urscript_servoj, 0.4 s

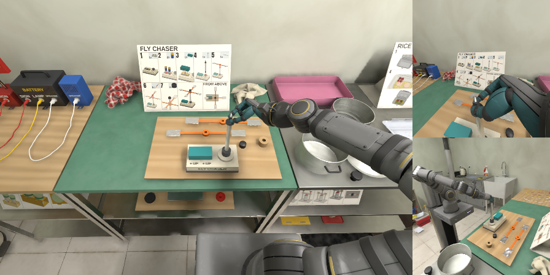R joints 96 42 100 125 11 21 -1, 463 85 255, 0 77 -64, 100 0 0, 3, tips 11 26 104, 14 46 106, 5 37 54. Torso joints 550. Base. Head 1 50. Camera 16 159 698, 64 1 -77, 1 -100 0
servoj([1.6785, 0.7339, 1.7368, 2.1904, 0.1861, 0.3717, -0.0168])
rq_move(246)
set_thumb([0.011, 0.026, 0.104])
set_index([0.014, 0.046, 0.106])
set_middle([0.005, 0.037, 0.054])
set_torso([0.550])
set_base([0.000, 0.000, 0.0000])
set_head([0.0104, 0.8802])

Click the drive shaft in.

servoj([1.6999, 0.7184, 1.7667, 2.1756, 0.1927, 0.3985, 0.0001])
rq_move(217)
set_thumb([0.011, 0.020, 0.104])
set_index([0.012, 0.056, 0.105])
set_middle([0.005, 0.037, 0.056])
set_head([0.0091, 0.8798])
